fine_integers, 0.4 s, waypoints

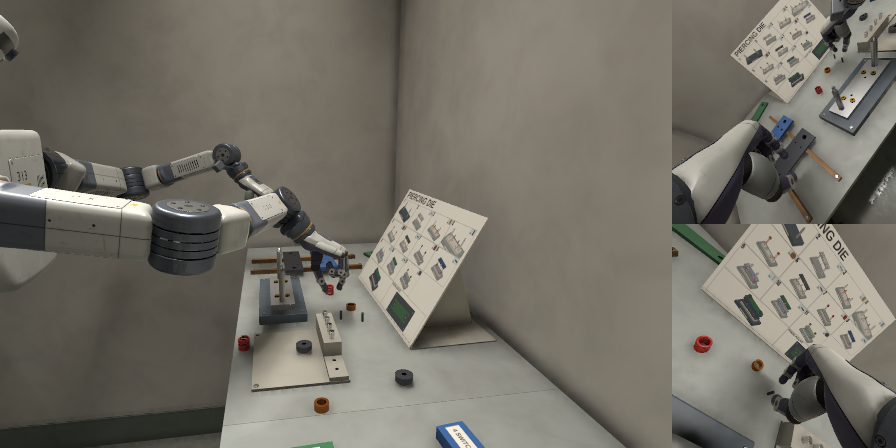R 704 -26 857, 5 -11 -99, 99 -12 6, 8, tips 15 30 124, 16 63 125, 6 43 74, -10 40 66, -22 39 59. L 593 359 943, 0 0 -100, -88 47 0, 11, tips 15 -28 124, 15 -66 125, 6 -43 74, -10 -40 66, -21 -39 59. Base. Camera 431 -903 1209, 30 93 -22, 95 -31 0
70430,-2624,85750,22686,20068,-529,790,1516,3043,12399,1580,6330,12541,636,4339,7368,-1006,3998,6567,-2166,3927,5910,59342,35889,94262,16111,-26949,-1,1133,1511,-2810,12385,1507,-6576,12520,619,-4309,7388,-982,-4024,6581,-2095,-3914,5915,0,0,0

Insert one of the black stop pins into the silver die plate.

71782,-4950,84550,22616,20042,-577,880,1523,3046,12453,1571,6443,12570,632,4339,7407,-1011,4003,6598,-2156,3927,5936,59412,35887,94319,16111,-26949,-2,1110,1490,-2841,12390,1524,-6517,12531,606,-4324,7415,-987,-4015,6579,-2133,-3925,5859,0,-9,-1
